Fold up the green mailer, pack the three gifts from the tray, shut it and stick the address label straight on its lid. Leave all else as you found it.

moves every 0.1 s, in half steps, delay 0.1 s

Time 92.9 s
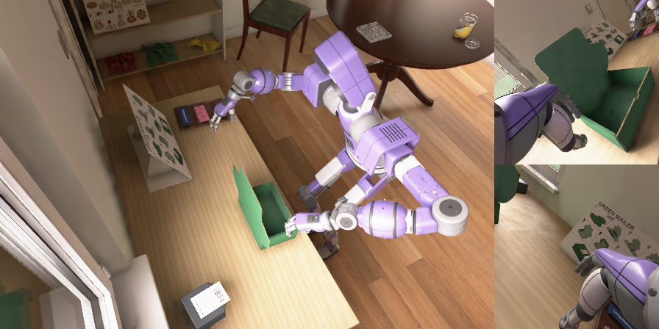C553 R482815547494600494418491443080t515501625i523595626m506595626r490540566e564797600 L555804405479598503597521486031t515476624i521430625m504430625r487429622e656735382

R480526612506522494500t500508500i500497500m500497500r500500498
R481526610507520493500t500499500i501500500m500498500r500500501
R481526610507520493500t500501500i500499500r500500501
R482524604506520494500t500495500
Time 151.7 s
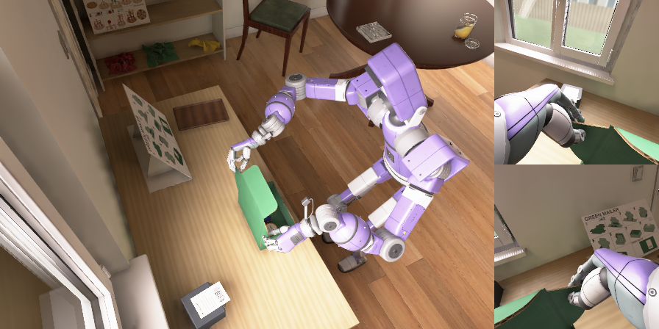C553 R499794464483570431403499523004t515535625i524551625m507556626r490540566e563772560 L528794392440571538554501584008t515468624i524445626m506445626r490460566e634802390

Rt502518493i498494497m499491495r500500497 Lt500496499i500501499m500503498
Rt502519492i498493496m499490494r500500497 Lt501488497i499504498m499508497r500500498
Rt503519493i498492497m499489495r500500497 Lt502482494i498506497m499511496r500500497
Rt503518493m499489495r500500497 Lm499510495
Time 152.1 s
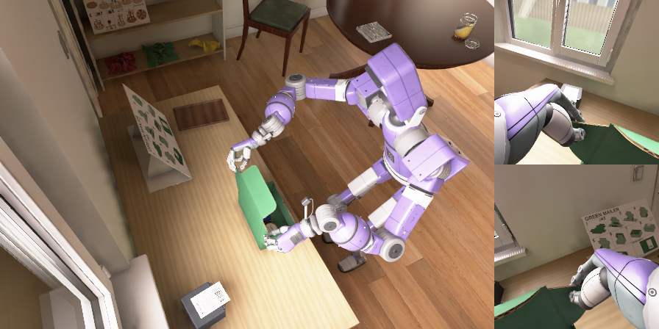C553 R499794464483570431403499523000t515538623i523550624m506556625r490540563e563772560 L528794392440571538554501584002t515465624i523449624m506446626r490460565e634802390

Rr500500497 Lt502483494i499504498m499511494r500500497
Ri499492496r500500497 Lt502483494i499504498m499512494r500500497
Lt502481493i499505498m499513494
Rr500501497 Lr500500497
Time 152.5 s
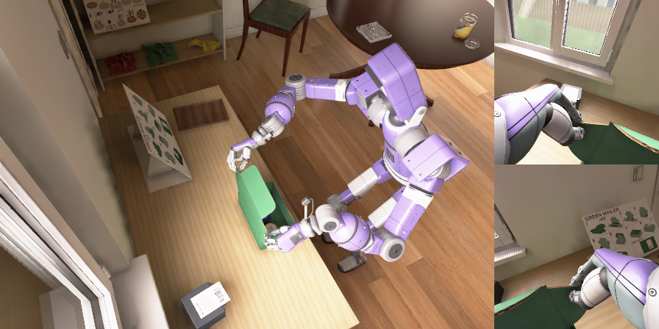C553 R499794464483570431403499523000t515538623i523549624m506555625r490540559e563772560 L528794392440571538555501584000t515464624i522451623m507447625r490460561e634802390

Li499506498
Lr500499497
Rr500501499
R502498501
L501498498m497513493r500499499
R502498501r500501499
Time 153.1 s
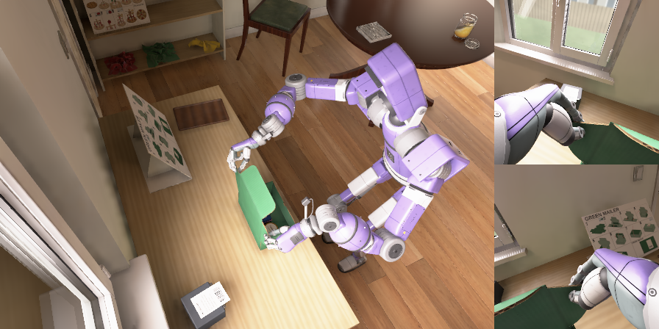C553 R499794464483570431403499523000t515538623i524549624m507555625r490542556e563772560 L528794392440571538555501584000t515464624i523452624m508448626r490458557e634802390

hold
hold
R511500505500506500500 L510500506500494500500
R522500507500512500500 L519500512500488500500
R530500505500516500500 L524500518500484500500
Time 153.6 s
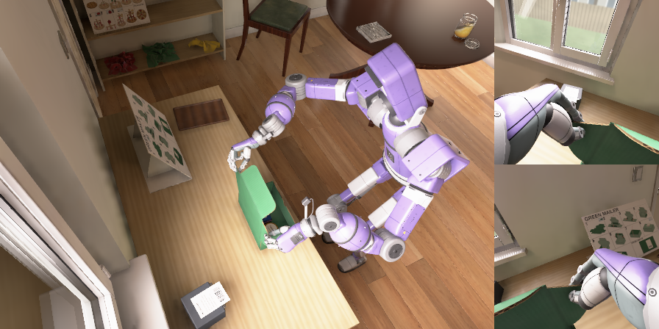C553 R500794464482570431403499524000t515538623i524549624m507555625r490543556e563772560 L528794392440571537553501584000t515464624i523452624m509448626r490458556e634803390

R531498500500516500500 L523500519500484500500
R532500494500516500500 L520502524500484500500t503480493i499504498r499499499
R532500490498516499500 L516500531502484501500t504481493m496514492
R534500483498518499500 L513500536502482501500
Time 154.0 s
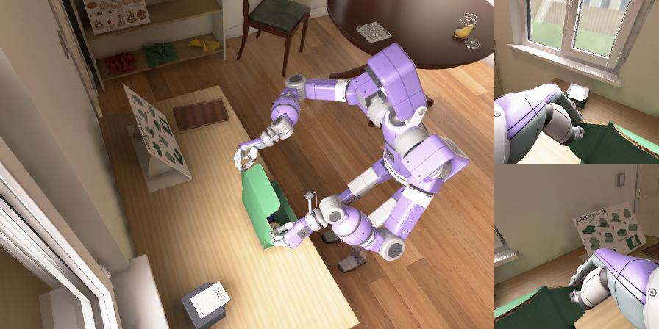C553 R505794465474570434406498535000t514539623i524549624m507555625r490543555e563774560 L533794395436571530543501590000t514463623i523451624m509447626r490457556e635806393

R534500476498518499500t505514495i497490496m499488494 L507500538502482501500t505484494i498507497
R531502470498516499500 L502502542500484500500
R526502469500512500500e487508457 L498502541501486498500i497511495m500509495
R522500469500510500500e487504457 L493502538501490498500i497510496m500505497
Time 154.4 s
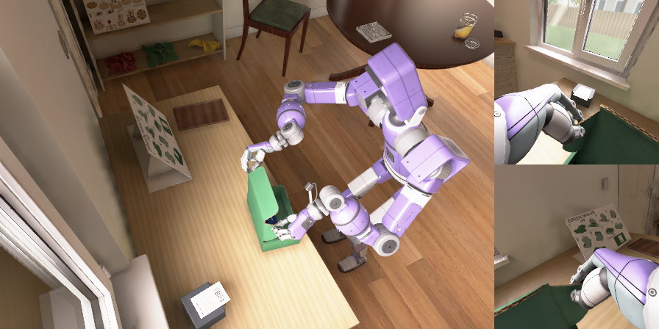C553 R511794463465570437412499547000t513540622i524550625m507556625r490543555e562777554 L535794401432570521531501595000t517463624i524447625m505452624r489457555e633809399

R519500465498508499500t507513495i496488494 L490502539500492500500
R516502463498508499500 L488504538502496501500t497482493i496513495
R515504469500506500500t506513495i496486494m499492496 L491506534502498501500t496484493i497515494
R519510484499502506500t504516494m499496498 L504512528500502504500e510510506
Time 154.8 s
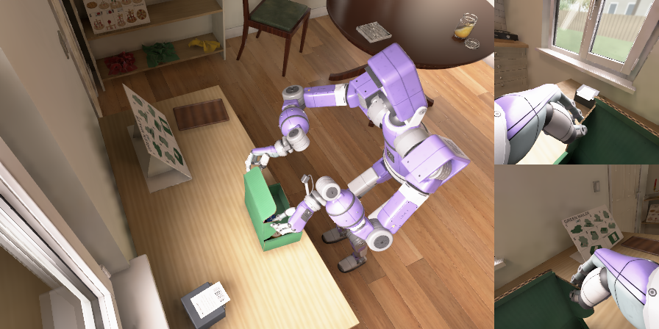C553 R514794458459569441417499556000t517538623i523555626m507551624r490543555e559778545 L535794406429569513520502598000t520462624i524444626m505450624r489457555e628810404

R529518495494496513500 L517520529495506511500t495484494m500507497e539520498
R538526500492492516500t500517493m499497498 L524526529495510516500
R537532502493492515500 L524532529495510516500t493485494
R535536501493492515500t499516494 L523536528495510516500t497482492i496515494m499509495
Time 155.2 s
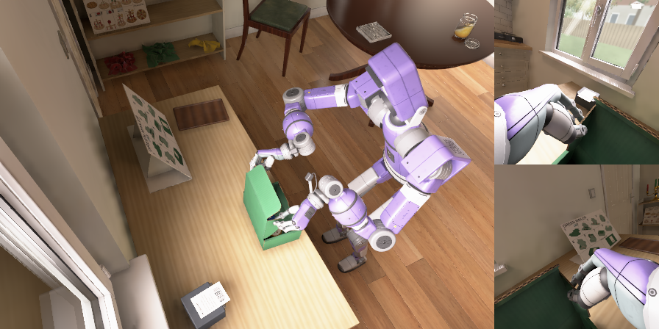C553 R519795460452562439418492557000t519539623i523557627m506551623r490543555e562782549 L539796408423563510519508598001t520463624i525443626m506450625r489457555e638814404

R531538500495492516500 L520538529493512515500
R529542499496492514500 L518540528493512515500
R527546498496492514500t498515494i497483493m500498499e518522516 L517544525494510513500
R523548498496492514500e518522513 L514544523494510513500
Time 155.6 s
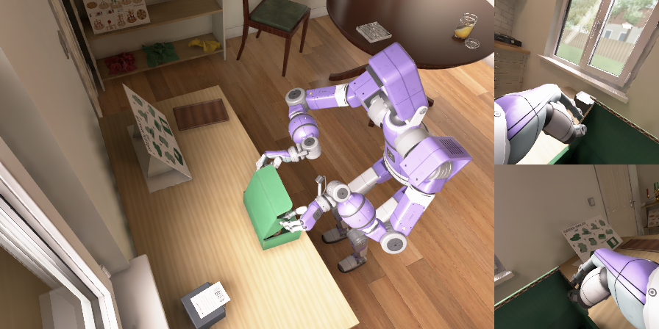C553 R525800462445553435418484556000t519539623i523557627m506551623r490543555e567787553 L545801411416553508519516597000t521461623i525441627m504451624r489457555e650819405

R521550497496492514500e519524512 L512546522493510515500
R521550497496492514500t497515495i497482493m500498500e520526510 L511546521493510515500
R522548495495492516500e521524508 L512542519493510515500
R519550496495492516500t496515494 L510544518493510515500
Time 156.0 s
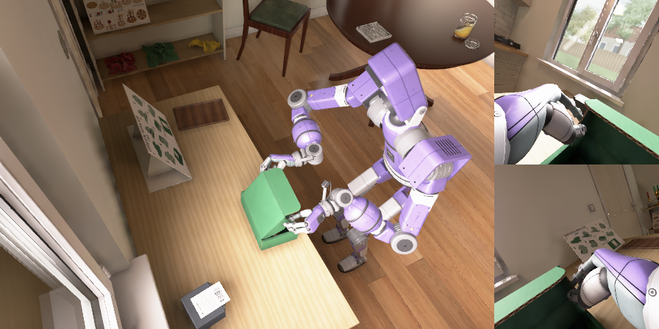C553 R528807463440543432420476555002t519538624i524558627m506552624r490543555e571792556 L548808412410544507519523595000t520461623i525440627m504451624r489457555e662821406

R515548495497492512500 L507542516493510515500
R508538498500492507500 L504532509
R502522501 L502518501e512494484
R497514501t495516494i496480492m500499500 L500508500
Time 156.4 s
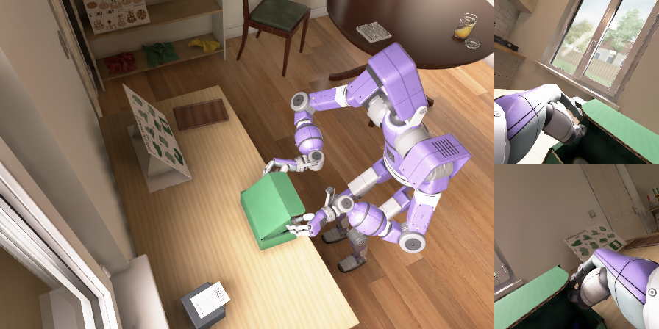C553 R531812464438535430422471555003t518538624i524558627m506552624r490543555e573795557 L551813413407536507518529594001t520462623i525441627m504452624r489457555e668822407

R498510499
Rt495517493m500501500
Rt495516494m500495496
Rt496512496i497485495m500496497
Rt499504499i499495499m500499500
Rt499500500i500501500m500502502
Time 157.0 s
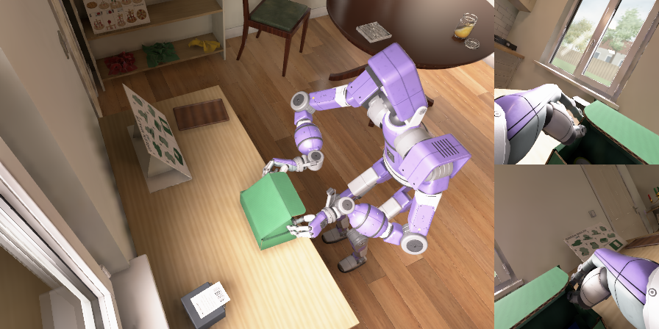C553 R530813465438535430422471555003t519536624i525557627m506549623r490543555e574795558 L551814412407536508519529594000t519462623i525442627m504452624r489457555e668821405

Rt499499500i499502500m500503502
Rt499499500i499502500m500503501
R499506497t499498500i499502500m500503500
Rt499494500i499505499m500508500r500499502
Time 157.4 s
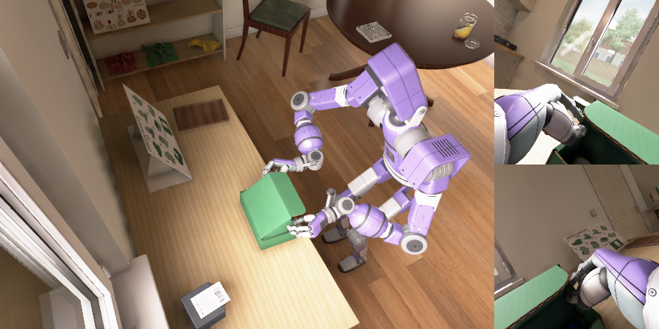C553 R530814465439536429421471553008t518534625i525561628m506553625r490543555e574795558 L551814412407536508519529594000t519462623i525442627m504452624r489457555e668821405

Rt498489500i500509498m500514501r500499505
Rt498487500i500513497m500516501r500499506 Li496516494m502507496
Rt498492499i499510498r500499506
Rt499497500i499503500m500506500r500499505
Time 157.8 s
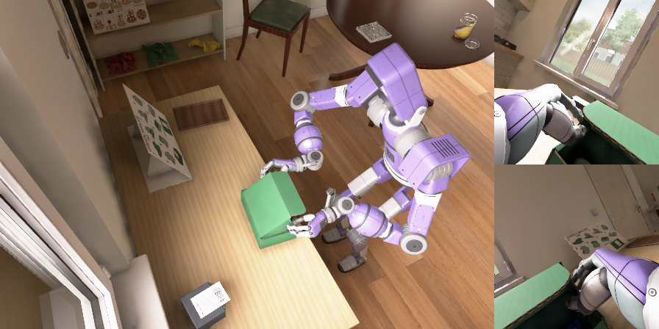C553 R530814465440536429420471553029t517524625i524570625m506566625r490542560e574795558 L551814413407536509520529594000t520462623i525444626m504452624r489457555e668821406

Rt499500500i500498501r500499504 Lt496482493i497513495m499506497
R502500501
R512494507
R525486513
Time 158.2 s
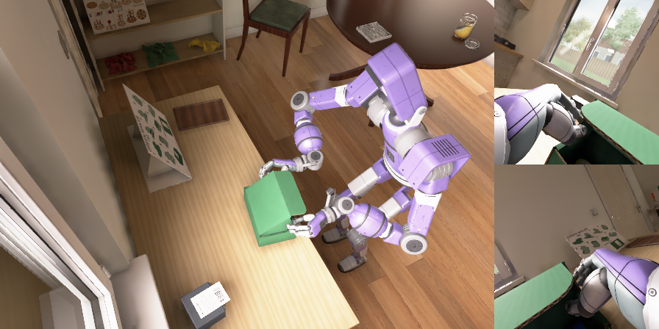C553 R531814465440536429420471553036t515521624i524573626m506572625r490540566e574794558 L551814413407536509520529594000t520463623i524446626m506452624r489457555e668821405

R541478521e506494518
R550476526e508494521
R542480535e511490531
R527486543t500498500i500502500m500503500
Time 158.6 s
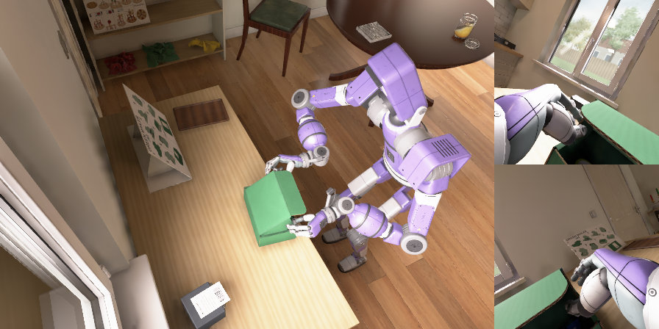C553 R539810469440536429420471553036t515521624i524572626m506572625r490540566e576793563 L551814413407536509521528594000t520463623i524446626m505452624r489457555e668821405

R504486547507494497500t500492500i500508500m500508500
R487480548517486496500t500490500i500510500m500510500
R476466539528476494500t500492500 Lt496481492i497511495
R473454528539468491500m500504500
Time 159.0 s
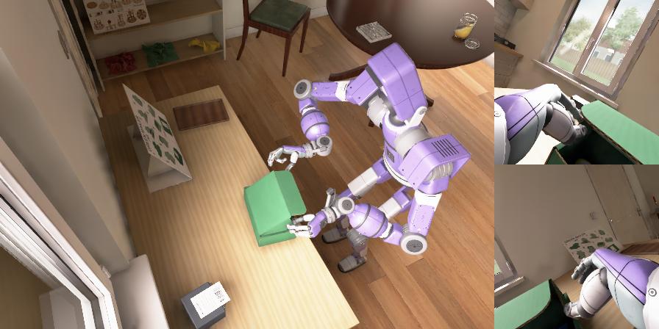C553 R540806479445543428417469545052t515513625i524581626m506581625r490540566e578782576 L551814413407536509521528594000t520463623i524446626m505452624r489457555e668821405

R472442515541464490500
R475438506541464490500
R479438496541466490500
R483440485542466489500
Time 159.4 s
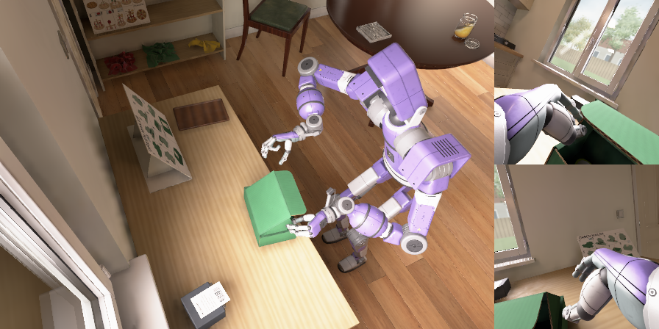C553 R535795482466566433407466513057t515511625i524582626m506583625r490540566e579764585 L551814413407536509521529594000t520462623i524446626m505452624r489457555e668821405

R490450463542464489500e464450475
R504466441542464489500e442464445
R512482427544464490500e431474422 L498502499
R516494421544464490500e429476409
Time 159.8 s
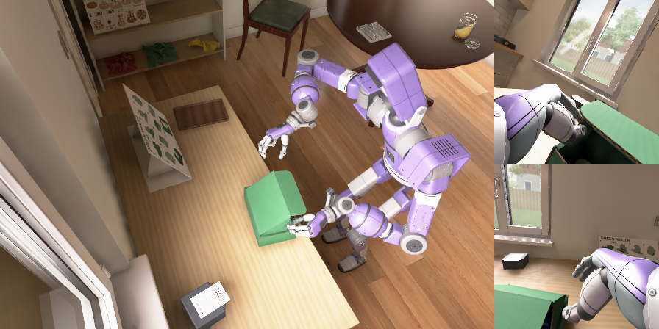C553 R534787476484584448405472485057t515511625i524582626m506583625r490540566e573757580 L551814413407537509521529594000t520462623i524445626m505452624r489457555e668821405

R518504422542464489500e435472403
R520504423541466490500
R523504425538468493500
R524504428530474493500
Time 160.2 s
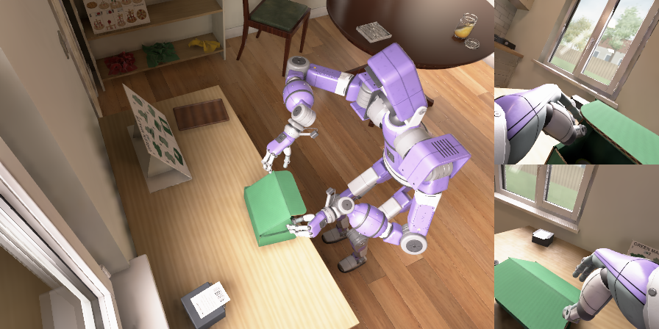C553 R539787459502597477413491452057t515511625i524582626m506583625r490540566e557750555 L551814413407537509520528594000t520462623i524446626m505452624r489457555e668821405

R521506433519484496500
R519508439e484492431
R516514444e489502442 Li497510497
R515520446e492504448
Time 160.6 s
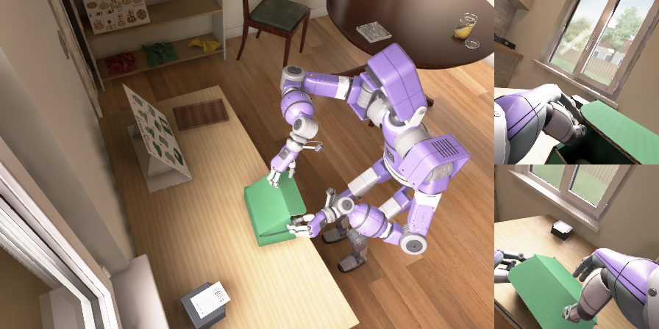C553 R544789446507599489418499443057t515511625i524582626m506583625r490540566e553748539 L551814413407537509521528594000t520462623i524446626m505452624r489457555e668821405

R516528448
R515530450
R509522470
hold
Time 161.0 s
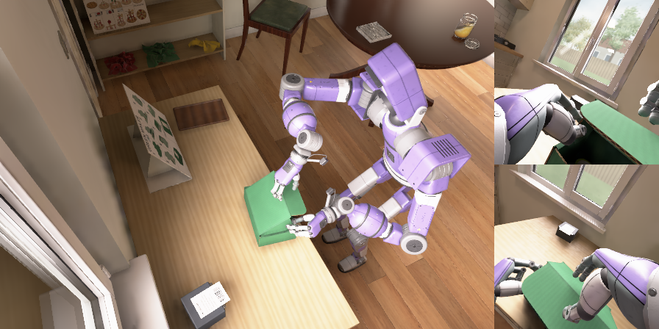C553 R547794435507599489418499443057t515511625i524582626m506583625r490540566e552751530 L551814413407536509521529594000t520462623i523445626m505452624r489457555e668821405

hold
hold
R502508501500506500500
R505518503501510498500 Lt496486495i499508497m500504498
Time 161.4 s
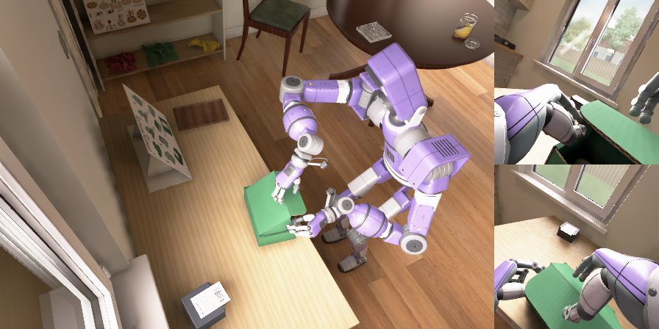C553 R547795435506599489418499443057t515511625i524582626m506583625r490540566e552751530 L551814413407536509521529594000t520462623i523445626m505452624r489457555e668821405

R508522505501514498500 Lt499495498i500503499m500501499
R506520506501512498500 L502500501t500501500i500499500m500499500
R504512505500508500500 L513496501t500501500i499499500m500498500
L527488503t500502500i499498500m500498500
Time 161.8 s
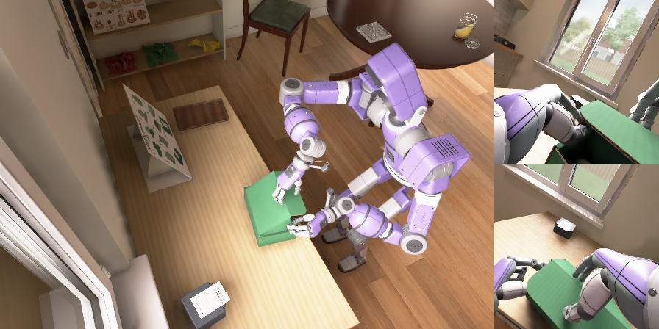C553 R548798436506599489413500450057t515511625i524583626m506583625r490540566e552753529 L551814413407537509521528594000t521463623i524444626m506452624r489457555e668821405

L545478507t500502500i499498500m500497500
R500502500i499500500 L559472508t499505500i500493500m500492501r500501502
L557478495t497511500i500488499m500484501r500501505e550482477
L546488479t496503500i501498499m500493501
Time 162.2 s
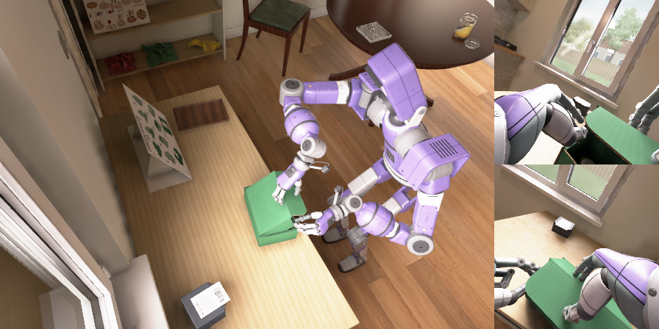C553 R549799436506599489413500451058t515511624i524583626m506583625r490540566e552753529 L561810415407537510521528594011t520468624i523439626m506445624r489457557e678819403

L531492470497504498500t496506500i501496499m501492500r501501505
R500502500 L517490468494508491500t497509501i500493500m501490501r501501505
L508486465487518480500t498515501i500486500m500485500r500501505
L501484465481528467500t499513500i500487500m500486500r500501503
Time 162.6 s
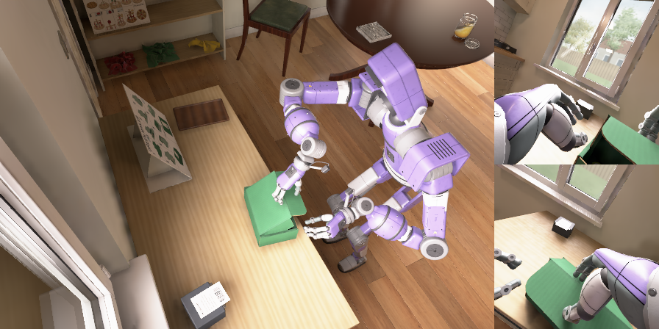C553 R549799436506599489413500451058t515510625i523583626m506583625r490540566e552753529 L567808409409539511524530592027t516476624i524433625m506434625r490459563e683814396

Rm500499500 L491482466474534458500t500507500r500501502e477396386
L480482471474534458500t500501500e461396403
Ri500499499 L471484475474534458500
L466486479474534458500
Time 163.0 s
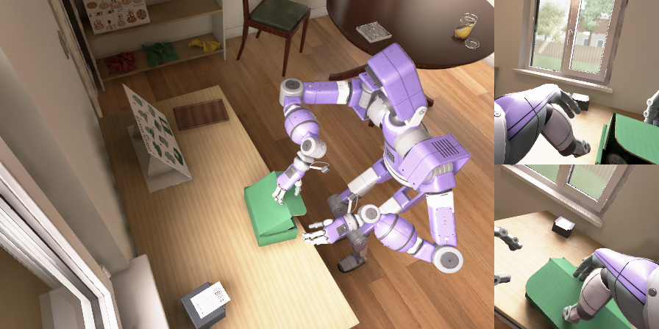C553 R548799436506599489413500451058t515510625i523583626m506583625r490540566e552753529 L565805402429567521555534576052t515487625i524420625m506420625r490460566e676791372

L464486482473534457500
Ri501499500 L465488485474534458500
L462488486474536458500
L461486487474536458500
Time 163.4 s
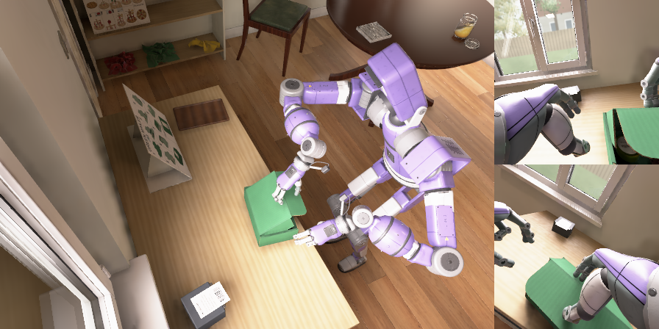C553 R548799436506599489413500451058t515510625i524583625m506583625r490540566e552753529 L559804399453586521577528557052t515487625i524420625m506420625r490460566e667783367

L461488487474534458500
Ri500499501 L462488488474536458500
L462488488474536458500
L460490492475536461500
